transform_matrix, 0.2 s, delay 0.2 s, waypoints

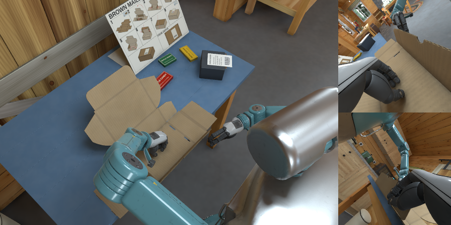R 341 -159 838, 37 70 -61, 13 62 78, 0, tips 14 43 124, 22 52 126, 4 52 124. L 480 11 837, -4 1 -100, 1 100 1, 17, tips 16 -30 124, 21 -62 125, 4 -62 125. Base. Camera 151 387 1823, 35 -45 -82, -77 -64 3
right matrix: -0.918 0.132 0.373 0.341 0.371 0.615 0.695 -0.159 -0.138 0.777 -0.614 0.838; gripper: 0.000; thumb: 0.014 0.043 0.124; index: 0.022 0.052 0.126; middle: 0.004 0.052 0.124
left matrix: -0.999 0.009 -0.036 0.480 0.009 1.000 0.007 0.011 0.036 0.006 -0.999 0.837; gripper: 0.017; thumb: 0.016 -0.030 0.124; index: 0.021 -0.062 0.125; middle: 0.004 -0.062 0.125
base: 0.000 0.000 0.000

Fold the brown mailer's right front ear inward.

right matrix: -0.919 0.133 0.372 0.351 0.371 0.615 0.696 -0.164 -0.137 0.777 -0.614 0.838; thumb: 0.014 0.045 0.123; index: 0.022 0.049 0.125
left matrix: -0.999 0.011 -0.038 0.479 0.011 1.000 0.001 0.012 0.038 0.000 -0.999 0.827; gripper: 0.014; thumb: 0.013 -0.034 0.124; index: 0.022 -0.063 0.126; middle: 0.004 -0.062 0.126
